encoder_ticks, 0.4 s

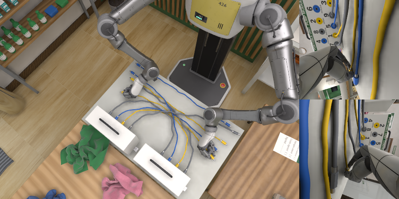R joints 62 43 -122 108 -2 -94 79, 563 -271 12, 33 -75 -57, 92 40 0, 1, tips 16 37 133, 17 62 134, 7 47 76, -11 44 67. L joints 49 53 -102 100 -12 -80 65, 611 346 12, 32 76 -57, -92 38 0, 1, tips 16 -37 133, 17 -62 134, 7 -47 74, -11 -43 65. Torso joints 793. Base. Camera 852 227 1252, -25 -26 -93, -56 83 -8
2753,2536,660,3278,2020,979,2948,1,16,37,133,17,62,134,7,47,76,-11,44,67,2601,2646,889,3185,1912,1140,2786,1,16,-37,133,17,-62,134,7,-47,74,-11,-43,65,793,0,0,2048

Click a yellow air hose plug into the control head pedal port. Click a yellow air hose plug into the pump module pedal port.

2767,2552,661,3308,2024,975,2937,0,20,71,117,23,32,119,7,47,71,-11,45,63,2618,2660,878,3211,1914,1137,2784,0,20,-71,117,23,-33,119,7,-47,69,-11,-45,61,793,0,0,2048
